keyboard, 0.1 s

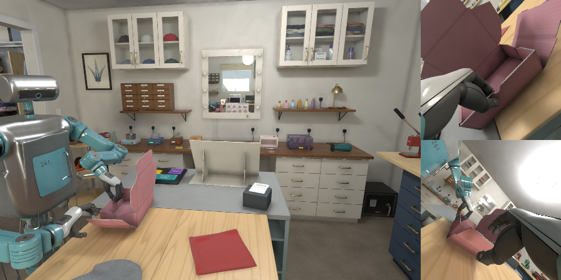R -433 470 747, 22 68 70, 20 -73 65, 57, tips 15 11 124, 21 83 126, 4 83 125. L -459 528 1044, 7 100 -1, -98 7 16, 0, tips 15 -41 124, 20 -53 125, 6 -52 125. Base. Camera 585, 0 22 97, 100 1 0

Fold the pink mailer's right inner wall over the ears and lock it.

R> d3 f16 i1 l1 z5
